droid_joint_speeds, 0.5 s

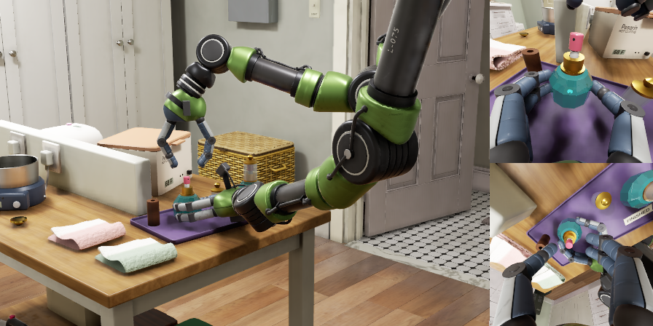R joints -6 21 87 20 -73 156, 638 -116 132, -4 5 -100, -85 -53 1, 43, tips 0 -30 146, 12 30 147, -12 29 146. L joints -32 11 56 122 -22 -29, 627 -99 32, 96 -17 -24, -17 -99 0, 55, tips 0 35 145, 12 -36 147, -12 -37 146. Torso joints 573. Base. Camera -58 1262 532, 37 -89 -26, -93 -37 -1

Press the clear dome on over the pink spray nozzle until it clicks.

[0.19, -0.16, 0.02, 0.10, -0.01, -0.45, 0.66, 0.000, 0.000, 0.000, 0.000, 0.000, 0.000, 0.000, 0.000, 0.000, 0.00, 0.00, 0.00, 0.00, 0.00, 0.00, 0.68, 0.000, 0.000, 0.000, 0.000, 0.000, 0.000, 0.000, 0.000, 0.000, 0.000, 0.000, 0.000, 0.000]
